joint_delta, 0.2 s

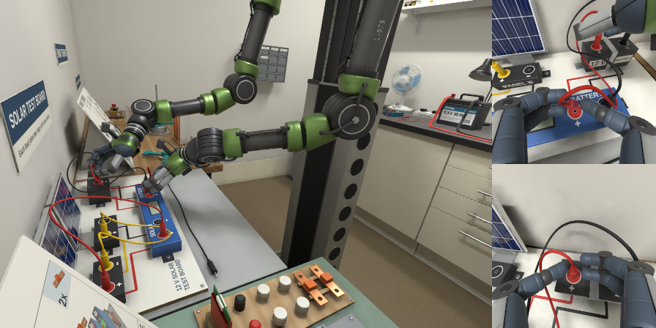R joints 2 7 74 60 -59 32, 659 -141 99, 78 12 -61, 20 -98 6, 16, tips 0 -17 129, 12 16 130, -12 16 131. L joints -31 -3 82 51 -34 51, 531 -62 73, 77 -17 -61, -27 -96 -7, 16, tips 0 17 130, 12 -16 130, -12 -17 131. Torso joints 735. Base. Camera 608 632 421, -46 -80 -37, -88 47 8

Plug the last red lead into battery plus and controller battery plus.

R500500500500500500501t500500500i500500500m500500500 L500500499501500499499t500500499i500500500m500500500
